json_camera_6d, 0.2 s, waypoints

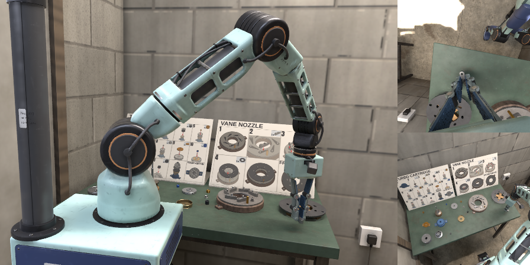R 307 246 963, -3 98 18, -97 1 -23, 11. Base. Camera 452, 4 -98 -17
{"arm": {"position": [0.307, 0.246, 0.963], "rotation": [0.223, 0.181, -0.958, -0.974, 0.010, -0.225], "gripper": 0.011}, "base": [0.000, 0.000, 0.000]}

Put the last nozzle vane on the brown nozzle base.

{"arm": {"position": [0.282, 0.213, 0.994], "rotation": [0.138, 0.180, -0.974, -0.990, -0.006, -0.141], "gripper": 0.007}, "base": [0.000, 0.000, 0.000]}
